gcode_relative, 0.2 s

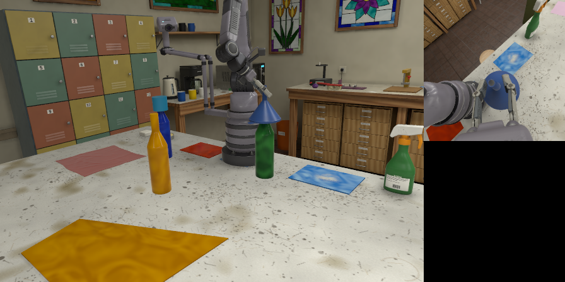R 110 176 319, -58 36 -73, 53 85 0, 32. Camera 1031 778 481, -70 -66 -29, -68 74 -5

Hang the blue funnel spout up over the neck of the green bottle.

G91 G1 X6.4 Y-2.9 Z8.1 A-0.1 B-0.1 C0.0 S68.0
